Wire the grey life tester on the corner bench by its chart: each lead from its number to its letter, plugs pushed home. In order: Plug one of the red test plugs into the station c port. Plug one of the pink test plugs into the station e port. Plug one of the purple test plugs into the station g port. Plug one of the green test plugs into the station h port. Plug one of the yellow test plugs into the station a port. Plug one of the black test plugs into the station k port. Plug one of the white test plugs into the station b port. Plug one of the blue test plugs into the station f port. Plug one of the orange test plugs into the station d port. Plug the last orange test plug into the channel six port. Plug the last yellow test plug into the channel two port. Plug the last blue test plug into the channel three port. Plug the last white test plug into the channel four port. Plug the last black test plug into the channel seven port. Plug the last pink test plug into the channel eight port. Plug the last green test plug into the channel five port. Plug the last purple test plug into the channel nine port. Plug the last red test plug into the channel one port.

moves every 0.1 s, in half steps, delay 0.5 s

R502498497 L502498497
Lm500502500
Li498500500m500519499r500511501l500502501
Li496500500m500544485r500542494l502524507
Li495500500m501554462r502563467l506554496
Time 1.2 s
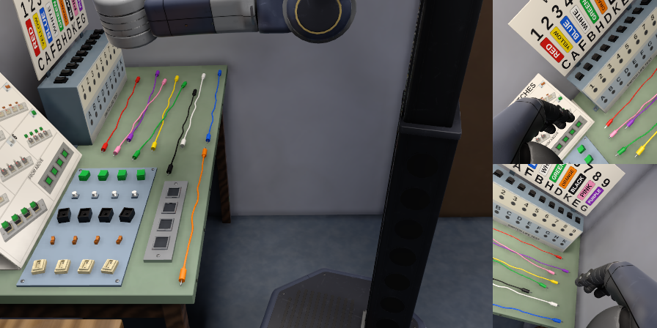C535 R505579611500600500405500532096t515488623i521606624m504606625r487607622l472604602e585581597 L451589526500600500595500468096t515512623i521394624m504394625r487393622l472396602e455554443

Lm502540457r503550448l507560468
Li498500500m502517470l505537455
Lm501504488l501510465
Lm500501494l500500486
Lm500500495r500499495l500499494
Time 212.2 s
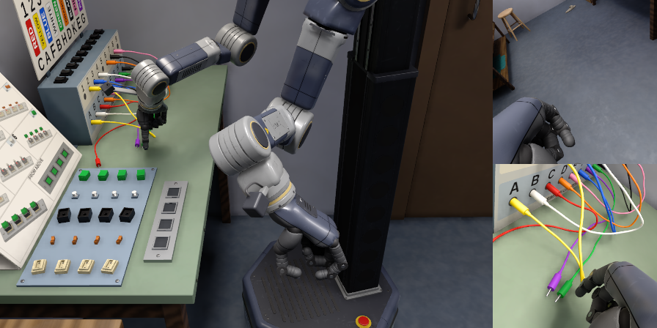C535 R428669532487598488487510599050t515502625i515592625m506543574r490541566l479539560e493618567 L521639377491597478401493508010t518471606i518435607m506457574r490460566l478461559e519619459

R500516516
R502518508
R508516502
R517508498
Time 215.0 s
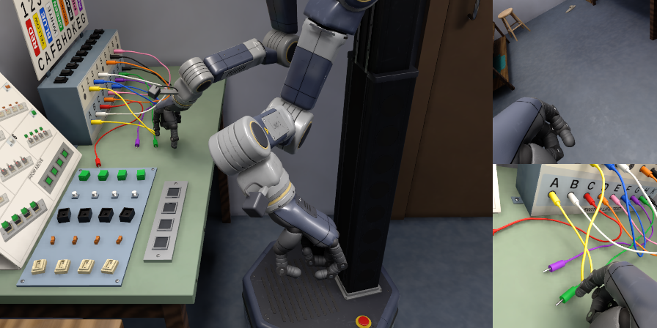C535 R442671535486598483439505579050t515502624i515592625m506543574r490541566l479539560e527625573 L521639377491597478401493508010t518471606i518435607m506457574r490460566l478461559e519619459

R492506502499462502500t501510497i502489500
R490506501501456503500t501512499i500495500
R490506501500454504500i500495500
R490508501499454502500t500501499i501494498m500500499r500500499l500500499
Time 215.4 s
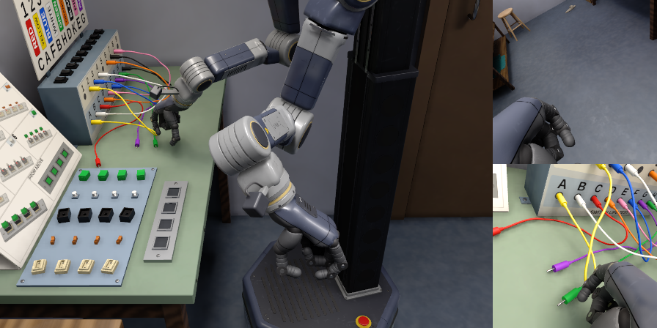C535 R442672535488598482432505574034t516512616i515579611m506543574r490541566l479539560e529625572 L521639377491597478401493508010t518471606i518435607m506457574r490460566l478461559e519619459

R490508501499454502500t499494500i500497500m500500501r500500501l501500500
R490508501501452503500t500500501m500500501r500500501
R490506501500452504500t500503501
R488504500500454504500t501504500
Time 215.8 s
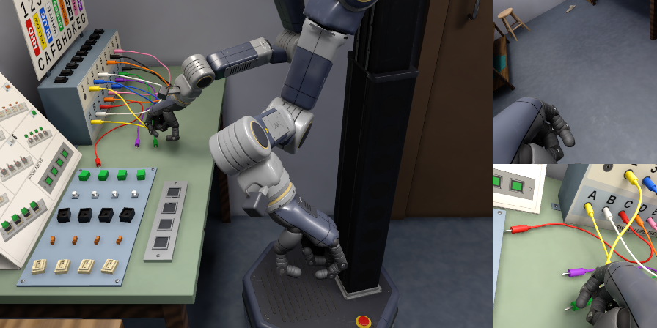C535 R440673535493598480412503548014t517526606i517568608m506543574r490541566l479539560e537624570 L521639377491597478401493508010t518471606i518435607m506457574r490460566l478461559e519619459

R490506501501458503500t501504498i501496498m500500499r500500499
R491506504499464502500t500501500i500501500m500501500r499500500
R492506509499470502500i500501500
R493512521499480502500
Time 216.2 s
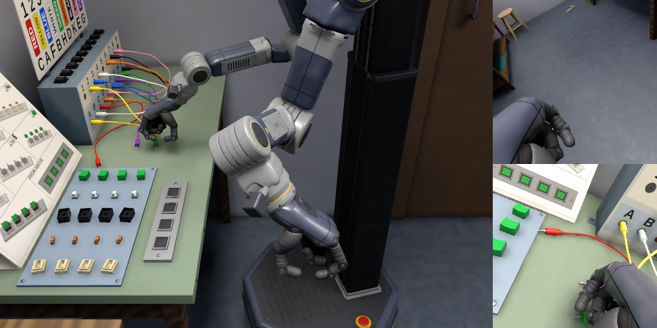C535 R437675535499598478401502515013t517525607i518564608m506543574r490540566l479539560e538624569 L521639377491597478401493508010t518471606i518435607m506457574r490460566l478461559e519619459

R491514532499488502500
R495516534
R497516530
R496516523
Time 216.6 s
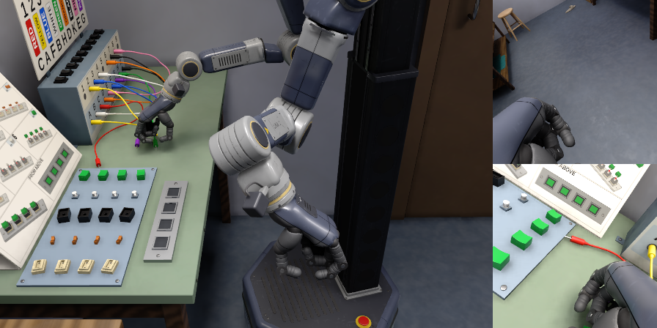C535 R435676535503597478401500488008t518530606i518563607m506543574r490540566l479539560e535624569 L521639377491597478401493508010t518471606i518435607m506457574r490460566l478461559e519619459

R496516519
R499518511
R501518505
hold
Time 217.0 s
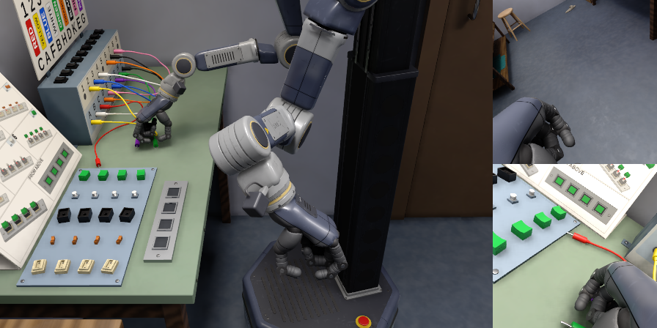C535 R433680541505597478402499478010t517529607i518565607m506544574r490540566l479539560e533625569 L521639377491597478401493508010t518471606i518435607m506457574r490460566l478461559e519619459

hold
R502504501
hold
Rt499504500i500496500
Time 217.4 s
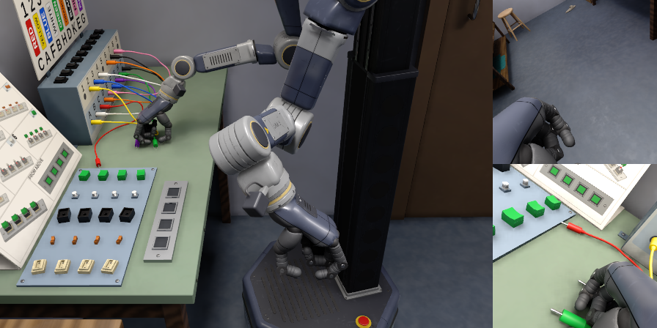C535 R432684544505597478402499478010t517529607i518565607m506544574r490540566l479539560e532625569 L521639377491597478401493508010t518471606i518435607m506457574r490460566l478461559e519619459

Rt499505500
Rt500505500i501495500
Ri501495500
Ri501495500
Ri500495500
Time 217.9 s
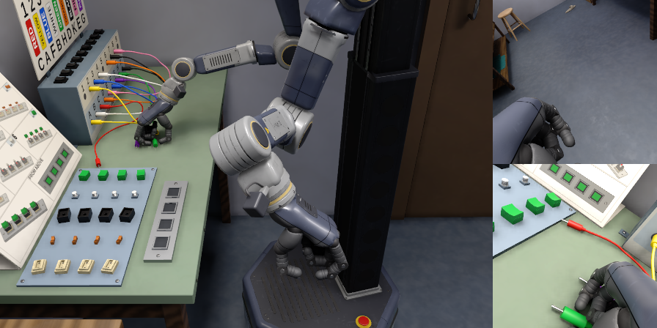C535 R432684544504597478402499478010t518529606i518565607m506544574r490540566l479539560e532625569 L521639377491597478401493508010t518471606i518435607m506457574r490460566l478461559e519619459

Rt500502499i500497499
Rt500509496i501491495m500500497r500500497l500500498
Rt501515493i503486492l500500497
Rt501516492i503485491m500500497l501500497
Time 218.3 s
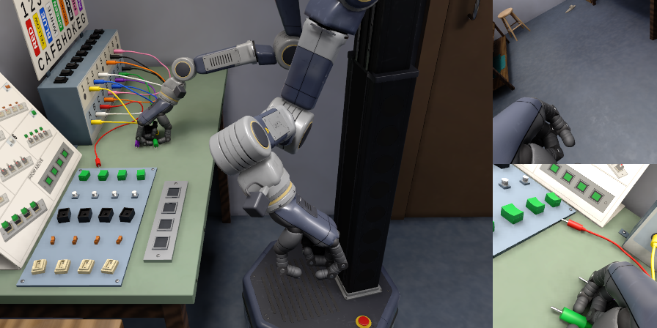C535 R432684544504597478402499478004t518533606i519559608m506544574r490540566l479539560e532625569 L521639377491597478401493508010t518471606i518435607m506457574r490460566l478461559e519619459

Rm500500497r500500497l501501497
Rm500500497
Rm500500497r500500497l500500498
R503488502m500500497r500501497l500500498
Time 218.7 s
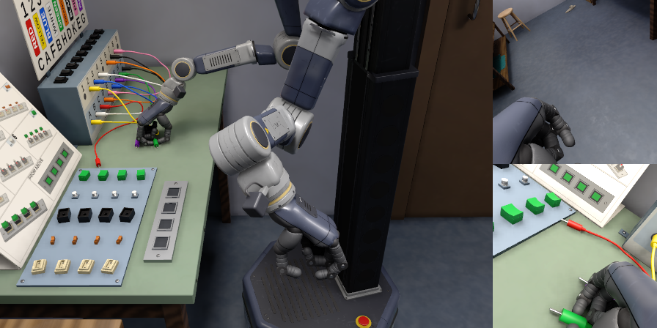C535 R432684544504597478402499478001t518534606i519556607m506544573r490540565l479539559e532625569 L521639377491597478401493508010t518471606i518435607m506457574r490460566l478461559e519619459

R507474504501500498500
R515466511502504497500t502514493i502487492m500500497r500501497l500501498
R527468522501506494500t501509496i501491496m500500497l500501498
R543468538500512491500t501507497i501493497m500500497r500501498l500501498
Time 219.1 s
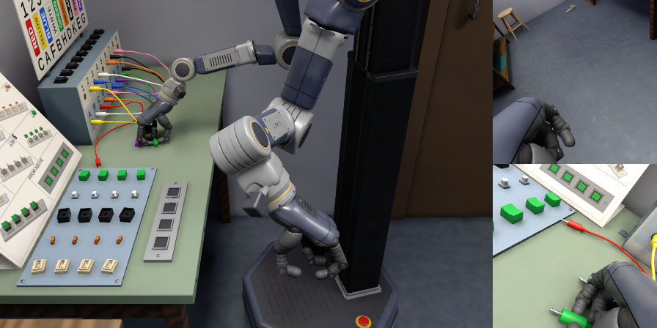C535 R432684544504597478402499478000t518534606i519556607m506544569r490540561l479540555e532625569 L521639377491597478401493508010t518471606i518435607m506457574r490460566l478461559e519619459

R554468554500518488500m500501498r500501498
R552468571501526487500t501509496i501491495l500501499
R539466585502536485500t501510495i501490494r500501499
R521462597501548487500t502512494i503488493
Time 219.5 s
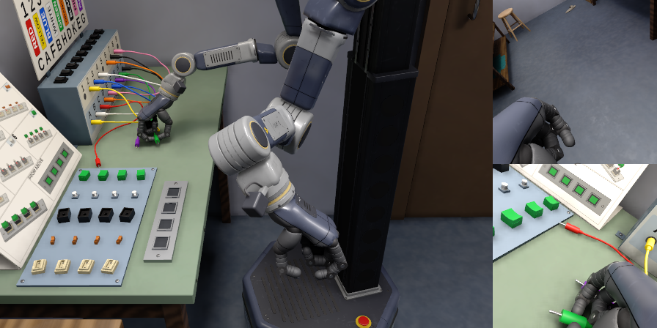C535 R434680545505597478402501479000t517535606i519556607m506544566r490541559l478540553e533625569 L521639377491597478401493508010t518471606i518435607m506457574r490460566l478461559e519619459

R505460604498554487500t502514493i503487492
R493462602496558491500t502512494i503488493
R485464591497560494500t502514493i503487492
R473464572500560496500t502515492i503486491
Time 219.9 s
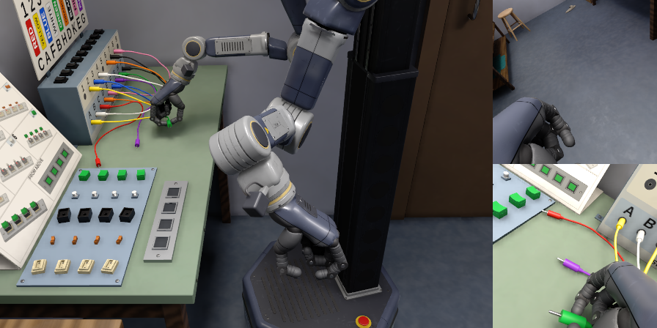C535 R445672558510597477401510496001t517534606i518556608m506545563r490542556l478541551e542623564 L521639377491597478401493508010t518471606i518435607m506457574r490460566l478461559e519619459

R462466554503558499500t502511495i502490494
R453470538505558503500t502512494i502489493
R448470526506560506500t502508496i502492496
R446470522507560504500i500492496
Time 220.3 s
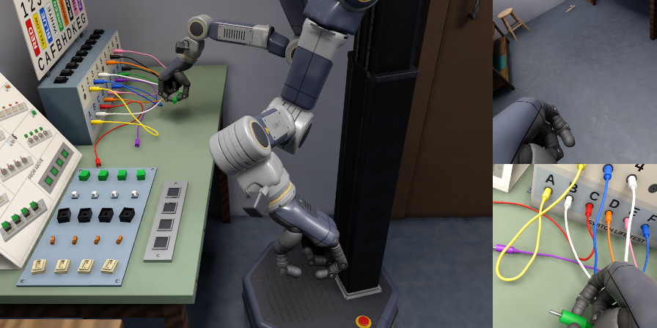C535 R445664580508596472408518536001t517534606i518556608m506545563r490543556l478542551e538623563 L521639377491597478401493508010t518471606i518435607m506457574r490460566l478461559e519619459

R445470524505560503500t502510495i498491495
R445470524505560503500t502511494i501489493
R446472522508560502500t501513493i502488492
R450474520508554502500t502514492i503486491e415482528
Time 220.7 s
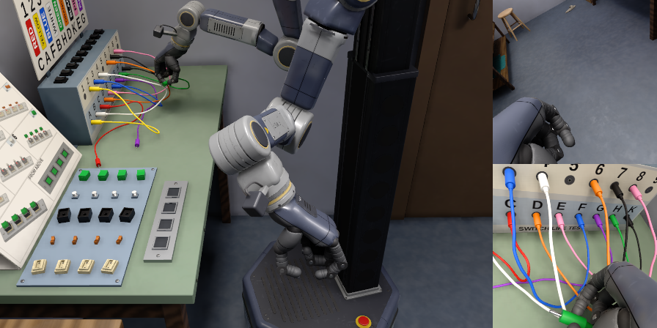C535 R436657591495596473433517572001t517534606i522555608m506545563r490543556l478542551e529625568 L521639377491597478401493508010t518471606i518435607m506457574r490460566l478461559e519619459

R452478516506546501500t502516492i503485491
R451492513503534499500t502516491i503485490
R447506509502522501500t502514492i503486491
R455514507t502515492i503485491
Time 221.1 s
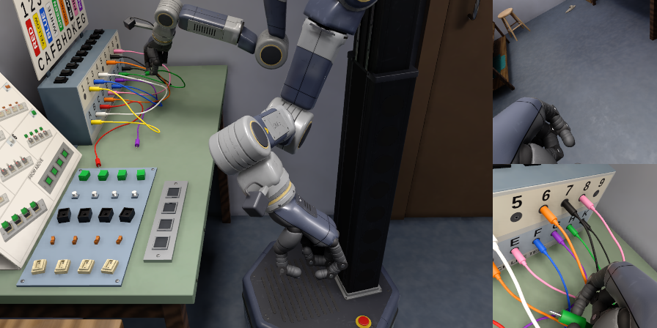C535 R423651596483597483471512595001t517534606i519556608m506545563r490543556l478542551e512624574 L521639377491597478401493508010t518471606i518435607m506457574r490460566l478461559e519619459

R466516504500502500500i503486491
R483510502t501513493i502487492
R496502500t501508496i502491495m500500499r500501499
Rt501508497i501492496
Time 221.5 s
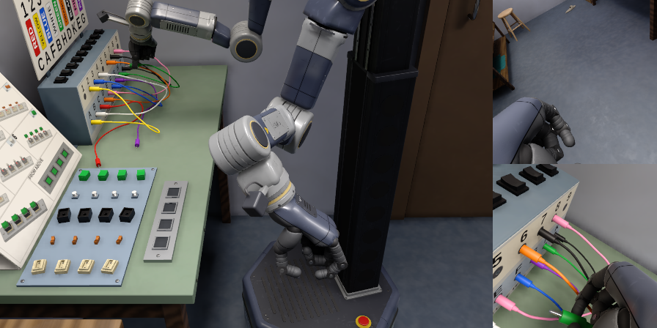C535 R412648600479597493501508600001t517534606i519556608m506545563r490543556l478542551e496619578 L521639377491597478401493508010t518471606i518435607m506457574r490460566l478461559e519619459

hold
hold
R499498502500506500500
R495498501499514497500
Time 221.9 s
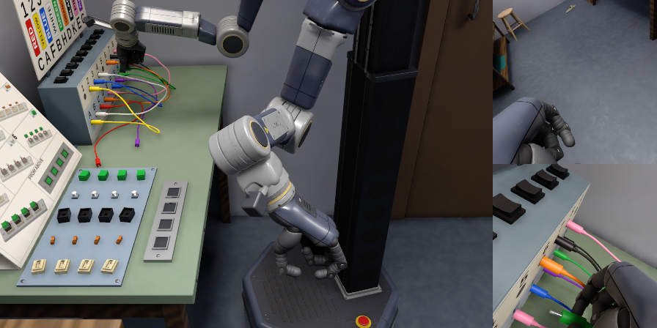C535 R405651600479598494504507600001t516534606i520556608m506545563r490543556l478542551e492617578 L521639377491597478401493508010t518471606i518435607m506457574r490460566l478461559e519619459

R492496502500522496500
R490496501500526496500
R493496501499522495500
R493498501498516496500
